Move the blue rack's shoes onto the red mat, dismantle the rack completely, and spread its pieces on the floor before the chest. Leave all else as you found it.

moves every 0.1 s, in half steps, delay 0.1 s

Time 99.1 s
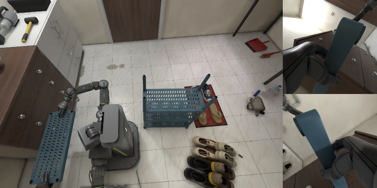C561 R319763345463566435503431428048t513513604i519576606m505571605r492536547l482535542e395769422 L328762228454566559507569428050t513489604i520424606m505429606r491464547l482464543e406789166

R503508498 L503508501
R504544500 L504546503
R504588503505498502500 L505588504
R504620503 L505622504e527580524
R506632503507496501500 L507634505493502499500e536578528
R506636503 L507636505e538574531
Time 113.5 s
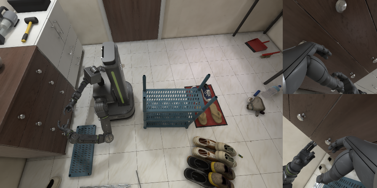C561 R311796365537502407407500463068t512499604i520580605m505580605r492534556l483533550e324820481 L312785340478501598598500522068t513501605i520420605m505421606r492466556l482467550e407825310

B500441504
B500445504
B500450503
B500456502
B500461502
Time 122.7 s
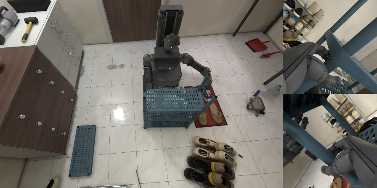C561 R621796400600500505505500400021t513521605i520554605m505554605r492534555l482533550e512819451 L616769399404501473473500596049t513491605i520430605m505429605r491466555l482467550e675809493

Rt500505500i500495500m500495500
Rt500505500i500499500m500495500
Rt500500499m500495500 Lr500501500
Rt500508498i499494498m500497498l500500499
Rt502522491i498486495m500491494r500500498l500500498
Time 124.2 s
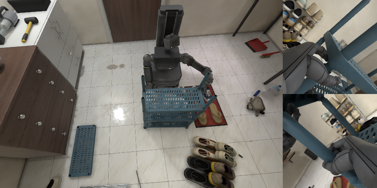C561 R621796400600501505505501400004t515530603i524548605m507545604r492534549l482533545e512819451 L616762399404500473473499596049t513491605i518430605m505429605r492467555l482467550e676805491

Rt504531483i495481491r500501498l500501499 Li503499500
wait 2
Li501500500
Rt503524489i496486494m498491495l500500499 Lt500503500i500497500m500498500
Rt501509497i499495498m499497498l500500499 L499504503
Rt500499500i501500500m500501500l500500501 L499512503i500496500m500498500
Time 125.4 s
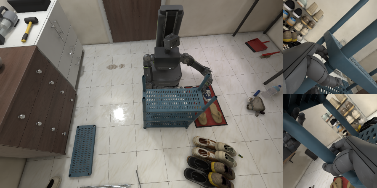C561 R621796400600500505505500400010t513526603i521551605m507548604r492536547l481535544e512819451 L616766399404500473473500596055t513494605i520425605m505427605r492467555l482467550e675807492

R494498501t500481501i499517500m500523499l501498503 L509514504
R468498500t500481501i499518500m498521500r500498505l501499503 L519508505
R437498499t500489500m498512501r500500504 L525504509
R419496499499496507500i500506500r500500503l500500501e410478482 L531500510i499501500
R418492505500490516500r500500502l500500501e395446467 L532498512
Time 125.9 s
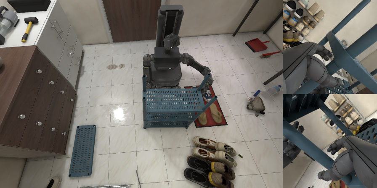C561 R615796400600501505505500400054t513506604i520572605m506573605r492535552l482534547e508820451 L620769400404500473473500596055t513494605i520426605m505427605r492467555l482467550e675809495

R420482517501484527500r500500502l500500501e385408454 L534498511
R420472533502480533500e381378455 L534498511
R412462552503480537500r500500501l500500501 L533498509499500503500
R403452564503482537500r500499501l500500501 L530498508500498504500
R395446570501486534500 L523496503499496507500
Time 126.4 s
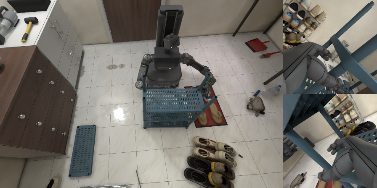C561 R599793405597518514514502401055t513505604i520573605m505574605r492535555l482534548e484802444 L626769402404500473473500596055t513494605i520427605m505427605r492467555l482467550e675811498

R393444571501488530500 L520494498499496510500
R392444570500490525500l501499501e394396539 L516488491499496514500
R390442566500490521500e395398554 L515482485499498514500
R387442561499492519500e396410568 L512474480499498514500
R384440556500494516500 L510468476500500512500
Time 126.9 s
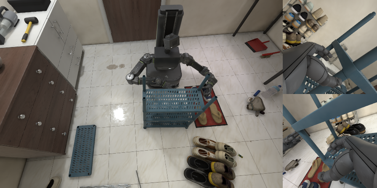C561 R574781420590539521520507402055t513505604i520573605m505574605r492534555l482533550e460780449 L631766401405491471471498596055t513494605i520427605m505427605r492467555l482467550e674813498

R382440550499496514500 L507464475499500510500
R380440544497496511500 L506462478498502508500
R379442538496498509500 L504460482499502507500
R377440530498500508500 L502458483498504505500
R375442522497500506500 L501456486499504503500
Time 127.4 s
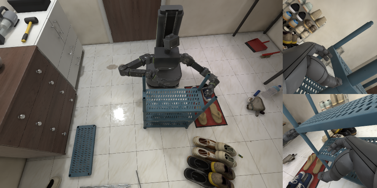C561 R551770429586546522521507402055t513505604i520573605m505574605r492534555l482533550e441768469 L633760396405485472472497596055t513494605i520427605m505427605r492467555l482467550e674810491

R373442514497500506500 L501456490499506503500
R373444507497502504500 L502454495498506501500
R373444498497502502500 L501454497498506501500e506470478
R372446489496504500500 L500454500499506498500e505470481
R372446480496506500500 L497454504499506498500e505470481
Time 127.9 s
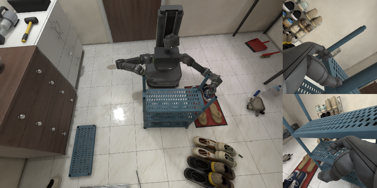C561 R524759431584550519518506402055t513505604i520573605m505574605r492534555l482533550e431768490 L633750394404483476476497597055t513494605i520427605m505427605r492467555l482467550e674805485

R372448473496508497500 L497454506498506497500
R375450465495508496500 L498456508498508497500
R376452455495508496500 L498454513500508496500
R380454446494510494500 L497456515499508494500
R384456437495510491500 L495458519500508491500
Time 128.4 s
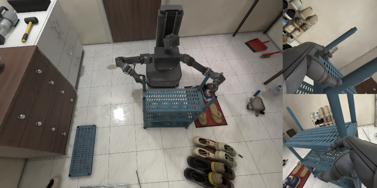C561 R495747423586549512512502401055t513505604i520573605m505574605r492534555l482533550e429768499 L632740396403486482482498598055t513494605i520427605m505427605r492467555l482467550e675799481

R391458428495512491500 L493460520500510491500
R397462418496514489500e514488447 L490464519499510489500
R403464410495516487500e518484437 L489468518499510489500
R414466399496518484500e524482432 L487474514499508487500
R426468392495518482500 L488480511499508487500
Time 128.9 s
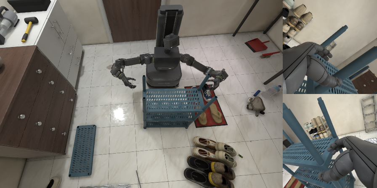C561 R475740408590543504505499400055t513505604i520573605m505574605r492534555l482533550e431766490 L631733399401492488488500599055t513494605i520427605m505427605r492467555l482467550e676793478

R443470383495520480500 L485486506500506488500
R460474376496522477500 L481492504500504491500
R485478371496524472500 L476496502
R510482371495524471500 L473498501
R541488376497526470500 L472498500
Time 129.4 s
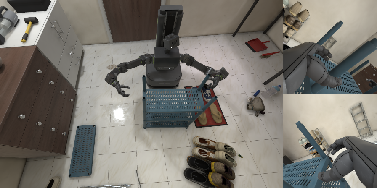C561 R463733381596527489490497401055t513505604i520573605m505574605r492534555l482533550e439762472 L626731401400500492492500600055t513494605i520427605m505427605r492467555l482467550e675790475

R567490387497526470500 L472498500
R590494403497524470500e533516461 L470498501
R606496420497522470500e525514470 L471500498
R613498439497516474500 L469500499
R609500453498512480500 L472498500
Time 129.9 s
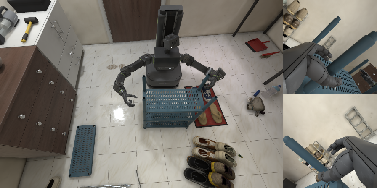C561 R479731359596506474474499404055t513505604i520573605m505574605r492534555l482533550e448763460 L620731400400500492492500600055t513494605i520427605m505427605r492467555l482467550e675790474

R601500464 L477498499
R589498471 L482498501
R561498482 L489498501
R532498491
L498500501
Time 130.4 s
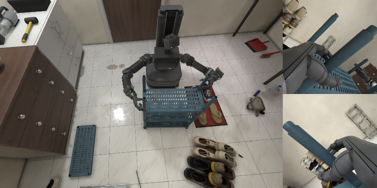C561 R498731352595500470470500405055t513505604i520573605m505574605r492534555l482533550e454764454 L616731400400500492492500600055t513494605i520427605m505427605r492467555l482467550e674790472

hold
R501498502
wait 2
Rt500504500i500497500m500497500 Lt500498500i500503500m500503500
Rt500506500i500494500m500495500 Lt500496500i500505500m500505500
Rt500506500m500495500
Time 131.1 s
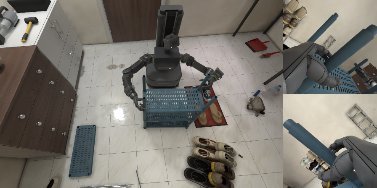C561 R498731351595500470470500405055t513506604i520573605m505573605r492534555l482533550e454764454 L616731400400500492492500600054t513494605i520427605m505428605r492467555l482467550e674790472

Rt500505500i500495500m500495500 Lt500496500i500505500m500505500
Rt500504500i500495500m500495500 Lt500496500i500505500m500505500
Rt500504500i500495500m500495500 Lt500496500i500505500m500505500
Rt500504500i500495500m500495500 Lt500496500i500505500m500505500
Rt500504500i500495500m500495500 Lt500496500i500505500m500505500
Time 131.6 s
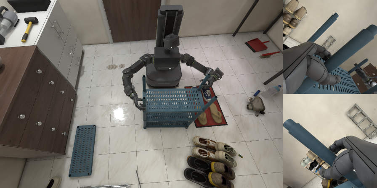C561 R498731351595500470470500405039t513513604i520564605m505565605r492534555l482533550e454764454 L616731400400500492492500600040t513488605i519435605m505435605r492467555l482467550e674790472

Rt500504500i500495500m500495500 Lt500496500i500505500m500505500
Rt500504500i500495500m500495500 Lt500495500i500505500m500505500
Ri500495500m500495500 Lt500495500i500505500m500505500
Rt500504500i500495500m500495500 Lt500495500i500505500m500505500
Ri500495500m500495500 Lt500495500i500505500m500505500
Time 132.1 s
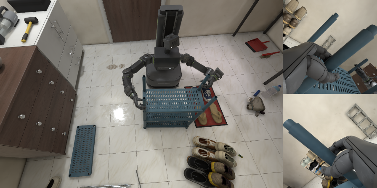C561 R498731351595500470470500405026t513519604i520557605m505558605r492534555l482533550e454764454 L616731400400500492492500600027t513482605i519443605m505443605r492467555l482467550e674790472

Rt500504500i500495500m500495500 Lt500495500i500505500m500505500
Rt500504500i500495500m500495500 Lt500494500i500505500m500505500
Rt499504500i499500500m500494500 Lt500495500i500505500m500505500
Rt499504500m500494500 Lt500494500i500506500m500505500
Rt500504500m500494499 Lt500499500i500501500m500506500
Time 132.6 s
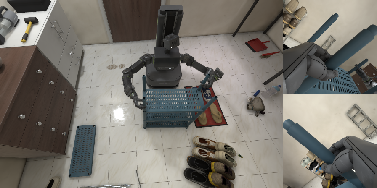C561 R498731351595500470470500405014t513524604i520552606m505550606r492534555l482533550e454764454 L616731400400500492492500600013t513476605i520449606m505450606r492467555l482467550e674790472

Rt500504500i500501500m500499499 Li500500499m500504499
Rt500502500 Lt501483494i499509496m499506496r500499499l500500499
Rt501513496i499493498m499492496r500500499l500500499 Lt503469487i497516494m499512493r500500498l500500498
Rt503525489i498486495m499484492r500500498l500500498 Lt505461479i496520491m498517489r500500497
R499496503t505534481i497481492m499479488 L501496502t505465481i496520491l501500498
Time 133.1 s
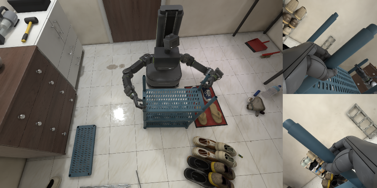C561 R499731351595500470470500405009t513528604i519552605m505548605r492534555l482533549e454764454 L616731400400500492492500600006t513471604i520451605m506454605r492466554l482467549e674790472

R498486501m499481489r500500498l501500498 L503486501m498515491r500500498l501500498
R496474500m500483490r500500498l501500498 L503472501r500500498
R496458500i500486494r500500498 L501458502l500500498
R494446501m499485491r500500498l500500498 L499448503r500500498l500500498
R492434514t504532482r500500498l500500498 L499434510500502500500
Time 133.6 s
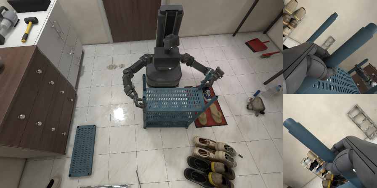C561 R499727351595501470470500405004t513530603i518548604m505544604r492535551l483533546e455762453 L615727400400500492492500600004t513470603i520452605m505455604r492466551l482467546e673788470

R490428526499504498500 L500428516r500500498l500500498
R490442526r500501498l500501498 L501442518
L502466512t505468482r499499498l500499498
hold
hold
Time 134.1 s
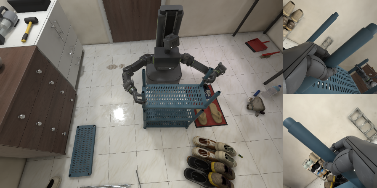C561 R498716354595500469469499405003t513530603i520548604m504544604r492537549l482534544e456756454 L615716402400501493493500600003t513470603i520452605m505455604r492465548l482466544e671781466

hold
Lr500499499l500499499
B499497500
B497491500
B495483501
B492477501
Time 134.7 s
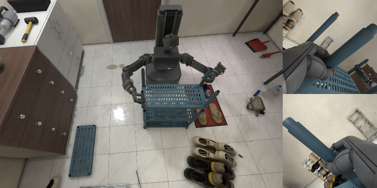C561 R497716355595500469469499405003t513530603i520548604m504544604r492537549l482534544e454756455 L613716402400500493493500600003t512470603i520452605m505455604r491463548l482465542e669781466

B490471501
B488465501
B487459501
B485453501
B484449501
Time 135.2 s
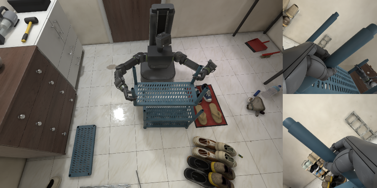C561 R477716361595500469469499405003t513530603i520548604m504544604r492537549l482534544e437756460 L594716409400500493493500600003t512470603i520452605m505455604r491463547l482465542e653781472

B482445502
B481441502
B480438502
B479436502
B478434502
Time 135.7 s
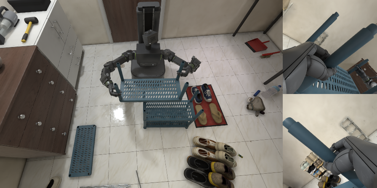C561 R450716370595500470470499405003t513530603i520548604m504544604r492537549l482534544e407756470 L566716419400500492492500600003t512470603i520452605m505455604r491463547l482465542e622781483

B478433502
B478432502
B478432502
B479434502
B479436502
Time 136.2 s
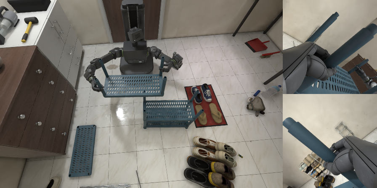C561 R410716383596500471471499404003t513530603i520548604m504544604r492537549l482534544e370756481 L526716432400500491491500600003t512470603i520452605m505455604r491463547l482465542e585781496

B480438501
B481440501
B482444502
B483448502
B485453501
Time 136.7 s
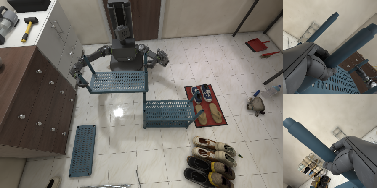C561 R378716393596500471471500404003t513530603i520548604m504544604r492537549l482534544e337756491 L494716443400500490490500600003t512470603i520452605m505455604r491463547l482465542e551781507

B486458501
B488464501
B490470501
B492476501
B494483501
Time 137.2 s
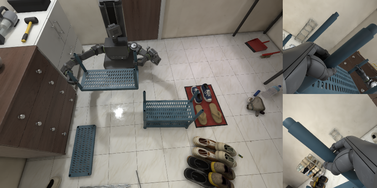C561 R358716399596500472472500404003t513530603i520548604m504544604r492537548l482534544e315756497 L474716449400500490490500600003t512470603i520452605m505455604r491463547l482465542e530781514

Rm499487492r500500498l500501499 B497489500
hold
hold
hold
R495496503500500500500t503531483m498488493
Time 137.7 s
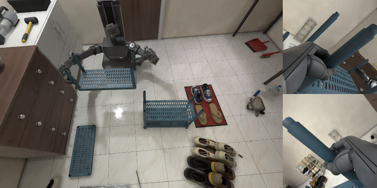C561 R355716400596500472472500404002t513531603i520548604m507544604r492537547l482535543e309756498 L470716450400500490490500600003t512470603i520452605m505455604r491463547l482465542e524781516

hold
hold
Rm500486492 Lt506469483i496520490
hold
hold
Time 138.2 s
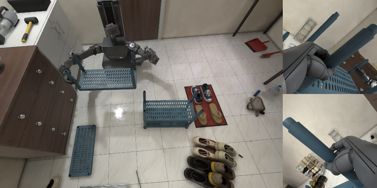C561 R355716400596500472472500404002t512531603i520548604m503544604r492537547l482535542e310756498 L470716450400500490490500600003t512470603i520452605m505455604r491463547l482465542e524781516

R499498503 L499498503
R498522505 L498522505
R500564512 L500566512
R498604517 L501604518
R498624522 L501624522
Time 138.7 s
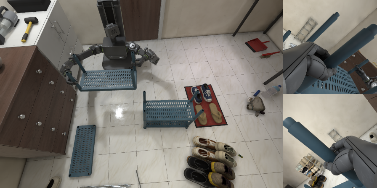C561 R355722401596500471471500404002t512531603i520548604m505544604r492537547l482535542e307758499 L470723451401500490490500599003t512470603i520453604m505456604r491463547l482465542e526783518

R498630524 L500630525
R498632524e459566537 L500632525
R498632524500498500500 L500632525
R498634524 L500632525
R498632524 L500632525
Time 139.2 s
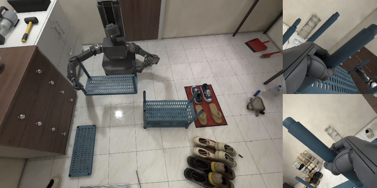C561 R355751405596500472472500404002t512531603i520548604m505544604r492537547l482535542e298773507 L470750456401500489489500599003t512470603i520453604m505456604r491463547l482465542e529800535

R498632524 L501634527
R498632524 L501632527
R498634524 L501632527
R497634523 L502632524
R497634523 L500632525
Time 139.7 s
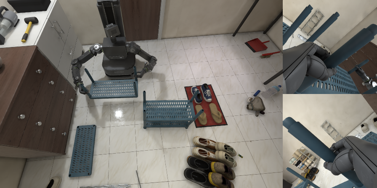C561 R355779410596501472472500404002t512531603i520547603m505544604r492537547l482535542e295789514 L470779461401500489489500599003t512470603i520453604m505456604r491463547l482465542e523819550

R495632524 L500632525
R495632524e531598535 L501632527
R495634524t505531482m499487492e538596536 L501632527
R495634524e547594535 L502634524
R494636522e554592534 L502634524500500500500
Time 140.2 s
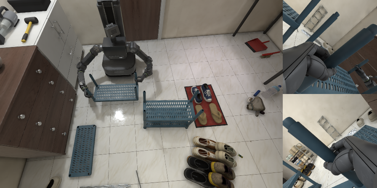C561 R355808415596501472472500404002t512531603i520547603m505544604r492537547l482535542e300809520 L470808466401500489489500599003t512470603i520453604m505456604r491463547l482465542e509833563

R494636522e559586531 L502634524
R495636519e562578525 L502634524
R495634519 L503632521e462518519
R495632516 L503630517e476510511
R493628513 L503626514e491504500
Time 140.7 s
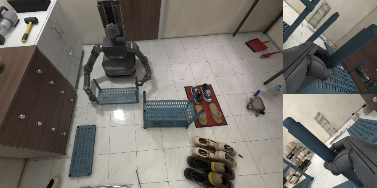C561 R355836419596501473473500404002t512531602i520547603m505544604r492537547l482535542e312827527 L469836471401500489489501599003t512470603i520453604m505455604r491463547l482465542e496840571

R496612509 L503610510e498502492
R496586505 L505586504e503500489
R497556502 L505554502e508498489
L504528500
hold
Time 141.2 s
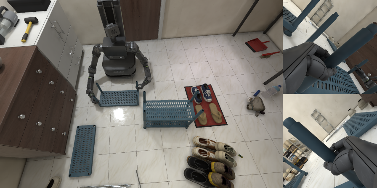C561 R355856421596500472472500404002t513531603i520548604m505544604r492537547l482535542e324834525 L469856472401500489489501599003t513470603i520452604m505456604r491463547l482465542e494841570

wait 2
Rt502525488i497489496m500490494
Rt500509497i499496499m500496498
Rt500499500i500501500m500501500
R496504500t500499500m500501500
Rt500499500i500501500m500502500
Rt499499499i500502499m500502499
